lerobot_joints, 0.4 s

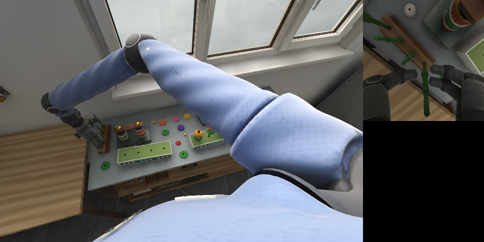R joints 84 -19 -117 68 -64 4 -41, 653 363 841, 0 0 -100, -77 -64 0, 25, tips 0 -24 159, 15 23 160, -15 23 160. Torso joints 847. Base. Head -15 55. Camera 128 -19 1652, 55 -15 -82, -26 -97 0
{"j1.pos": 84.2, "j2.pos": -18.8, "j3.pos": -117.3, "j4.pos": 68.1, "j5.pos": -64.1, "j6.pos": 4.0, "j7.pos": -40.6, "grip.pos": 16, "thumb_x.pos": 0.0, "thumb_y.pos": -24.4, "thumb_z.pos": 158.5, "index_x.pos": 15.2, "index_y.pos": 22.9, "index_z.pos": 159.7, "middle_x.pos": -15.2, "middle_y.pos": 22.9, "middle_z.pos": 159.7, "t1.pos": 847.5, "forward.pos": 0.0, "left.pos": 0.0, "turn_left.pos": 0.0, "pan.pos": -15.0, "tilt.pos": 55.0}

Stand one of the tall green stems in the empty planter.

{"j1.pos": 84.2, "j2.pos": -18.8, "j3.pos": -117.3, "j4.pos": 68.1, "j5.pos": -64.1, "j6.pos": 4.0, "j7.pos": -40.7, "grip.pos": 12, "thumb_x.pos": 0.0, "thumb_y.pos": -19.4, "thumb_z.pos": 158.5, "index_x.pos": 15.2, "index_y.pos": 17.9, "index_z.pos": 159.7, "middle_x.pos": -15.2, "middle_y.pos": 17.9, "middle_z.pos": 159.7, "t1.pos": 847.5, "forward.pos": 0.0, "left.pos": 0.0, "turn_left.pos": 0.0, "pan.pos": -14.9, "tilt.pos": 54.9}
